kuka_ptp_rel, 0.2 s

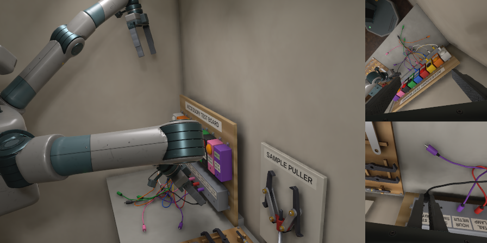R joints 103 48 -124 125 -133 74 -70, 620 -314 954, 52 -21 -83, 38 93 0, 12. L joints 137 -16 135 27 57 111 127, 697 87 1486, 13 -19 -97, 82 57 0, 128. Torso joints 752. Base. Camera -50 -1101 1572, 59 76 -28, 78 -63 -6

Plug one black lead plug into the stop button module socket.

R: PTP_REL {A1 -0.61, A2 0.43, A3 0.72, A4 -0.63, A5 -0.05, A6 -0.39, A7 -1.22}
R: GRIP(0.0)
L: PTP_REL {A1 -0.03, A2 0.08, A3 -0.02, A4 0.00, A5 0.00, A6 0.00, A7 -0.07}
